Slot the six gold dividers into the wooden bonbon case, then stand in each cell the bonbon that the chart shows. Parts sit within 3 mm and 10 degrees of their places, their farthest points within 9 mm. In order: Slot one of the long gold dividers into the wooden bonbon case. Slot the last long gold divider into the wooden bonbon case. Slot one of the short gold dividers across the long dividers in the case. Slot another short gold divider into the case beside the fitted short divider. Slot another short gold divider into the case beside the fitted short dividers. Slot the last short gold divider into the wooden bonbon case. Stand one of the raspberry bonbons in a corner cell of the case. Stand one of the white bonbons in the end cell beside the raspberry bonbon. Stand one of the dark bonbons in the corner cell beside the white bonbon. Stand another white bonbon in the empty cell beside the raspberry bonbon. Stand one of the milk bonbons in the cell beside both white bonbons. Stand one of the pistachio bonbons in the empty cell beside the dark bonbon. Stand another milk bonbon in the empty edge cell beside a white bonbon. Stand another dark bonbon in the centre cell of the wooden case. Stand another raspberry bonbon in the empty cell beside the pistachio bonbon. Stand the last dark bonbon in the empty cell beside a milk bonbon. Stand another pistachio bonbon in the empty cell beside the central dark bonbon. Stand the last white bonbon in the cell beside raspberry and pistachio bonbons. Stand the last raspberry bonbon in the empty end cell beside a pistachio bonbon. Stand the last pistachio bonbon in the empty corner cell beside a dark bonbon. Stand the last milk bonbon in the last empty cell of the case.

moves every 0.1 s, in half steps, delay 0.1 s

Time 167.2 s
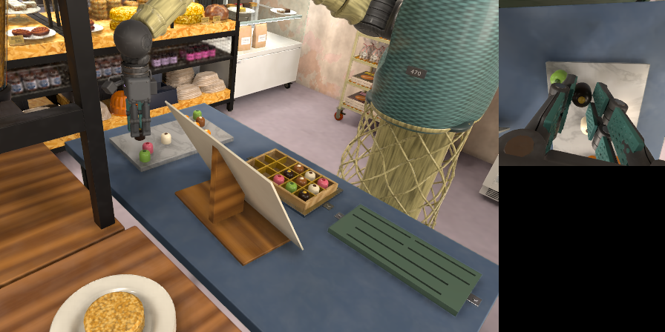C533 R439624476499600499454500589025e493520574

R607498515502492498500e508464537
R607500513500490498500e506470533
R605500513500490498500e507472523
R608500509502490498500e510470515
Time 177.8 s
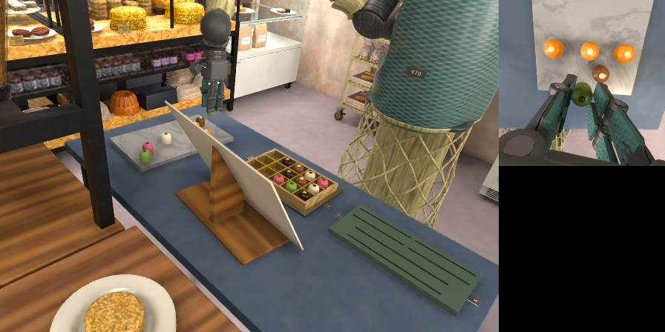C533 R483624520499600501450499586026e499503622

R578502419498488498500e501478411
R579502417498488498500e505480410
R577500419498488500500e510484406
R577500419498488500500e511488409
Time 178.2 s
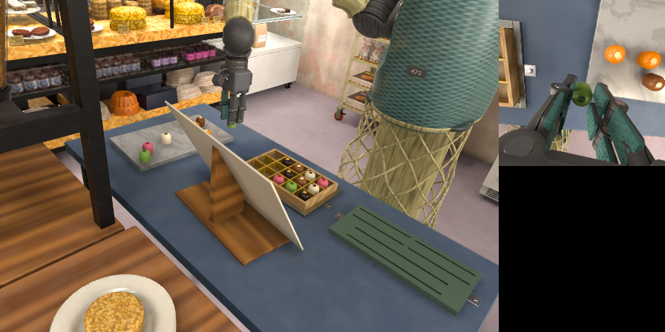C533 R499624503500600500442500581026e500498602

R577500419500488500500e513490407
R579500417500488500500e516492405
R579500417498488498500e519494408
R576502421498488498500e523496410
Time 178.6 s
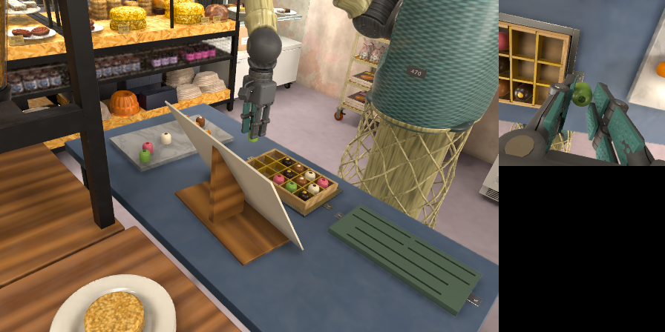C533 R516624486499600500435499576026e503495581

R567512430498490500500e520504416
R556524440498490500500e517512424
R533532464e509516447
R512532487e501514474
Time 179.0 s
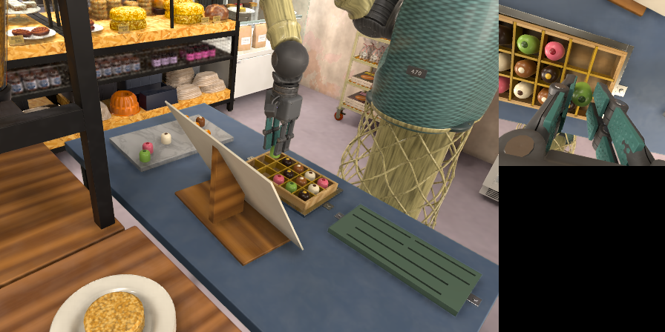C533 R530627470499600500429499570026e508495562

R500518500e497510492
R500506502500498500500e496506500
hold
hold
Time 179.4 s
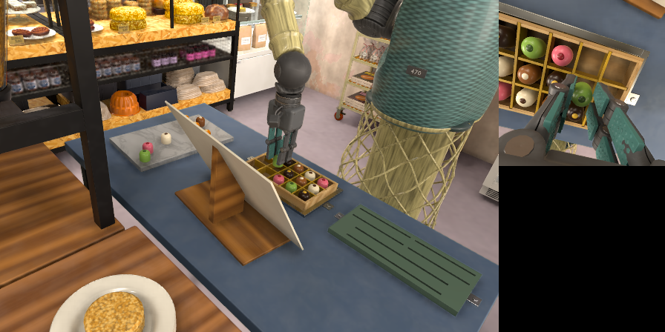C533 R532631469500600499428500569026e507497558

R500508500
R500516502
R500524500
R500524500
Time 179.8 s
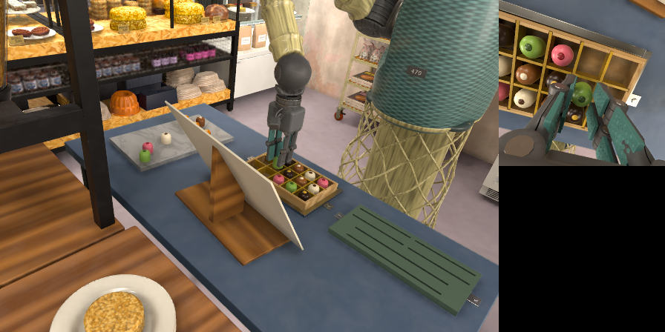C533 R532633469500600500428500569026e507498557

R500520500
R502512500
R502506500
hold
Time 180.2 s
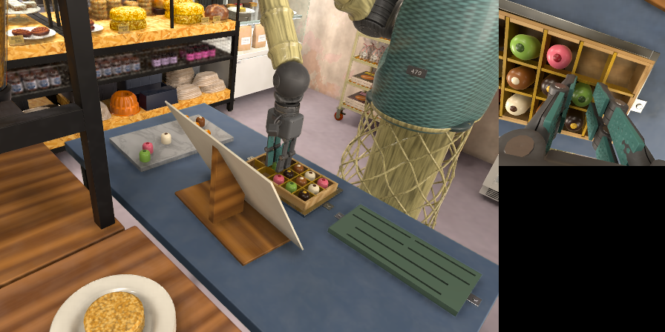C533 R532637469500600500428500569026e507500555

hold
hold
hold
R500500500500500500510
R500500500500500500503
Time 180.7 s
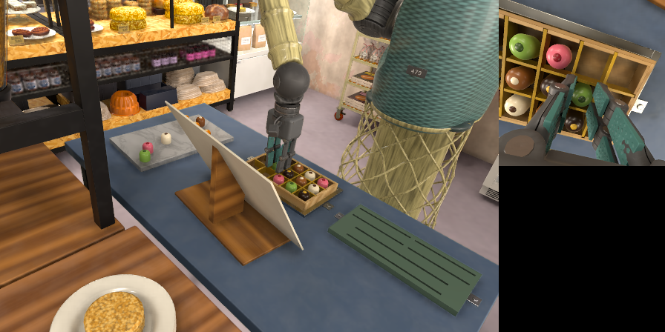C533 R532637469500600500428500569026e507500555

hold
hold
hold
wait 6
R500488500
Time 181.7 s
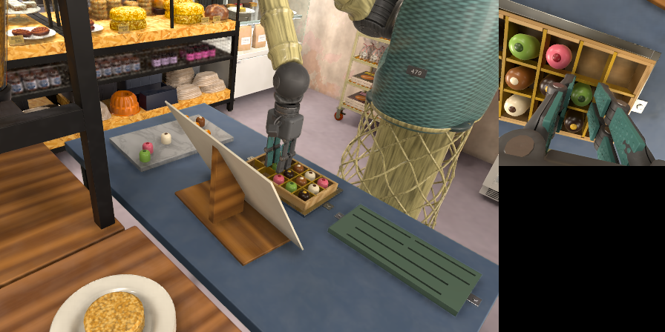C533 R532637469500600500428500569029e507500555

R498472502e498490520
R485450506e495486538
R464442512e492484551
R433458520e481496560
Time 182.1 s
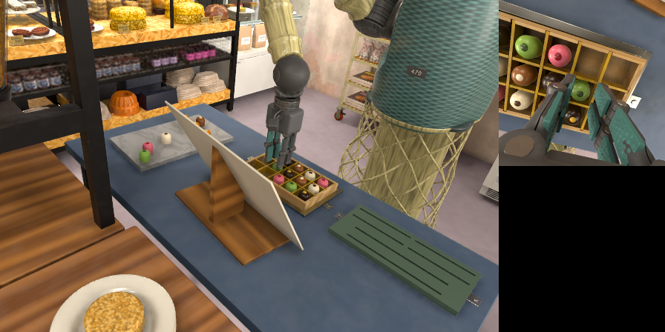C533 R530632469500600500428500569029e507498559

R410486527e473514559
R398500530e471524557
R396502529e475522555
R398500530e478524552
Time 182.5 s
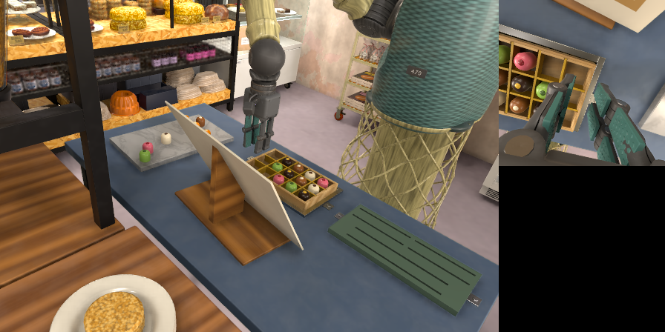C533 R513627475500600500428500569029e502500572

R400498530e480524548
R398500530500502502500e480524544
R398500530e483524540
R400500528e483526536
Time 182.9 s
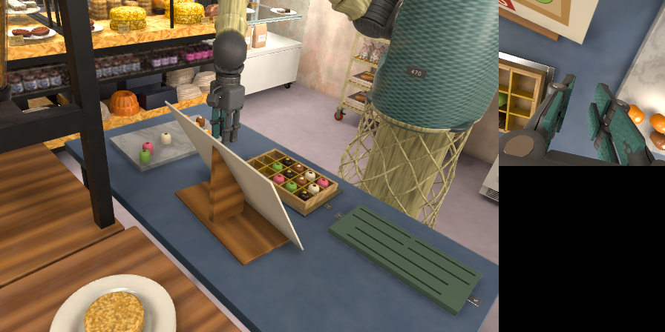C533 R491627481500600500428500570029e497505583

R400498528
R400498528
R402500530e487526523
R408504529e487530521
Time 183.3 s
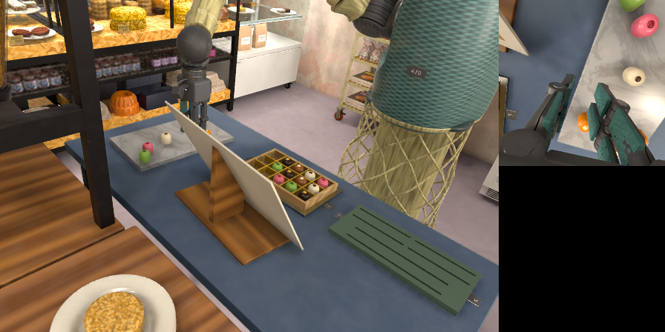C533 R469627488500600500428500570029e494511590

R418508524
R448514514
R475518505
R494514501
